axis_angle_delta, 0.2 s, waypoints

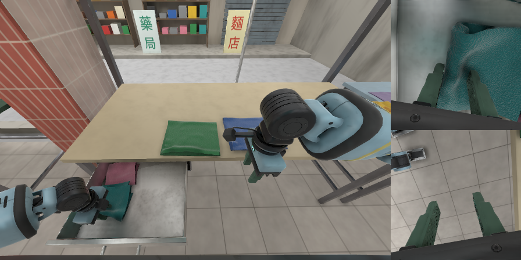R 384 -161 961, 0 0 -100, 100 -1 0, 46. L 340 367 699, 1 0 -100, 100 0 1, 32. Base. Head 0 45. Camera 193 0 1318, 71 0 -71, 0 -100 0

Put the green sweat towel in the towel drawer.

left position: 0.0 0.0 0.2
head: -0.1 0.0
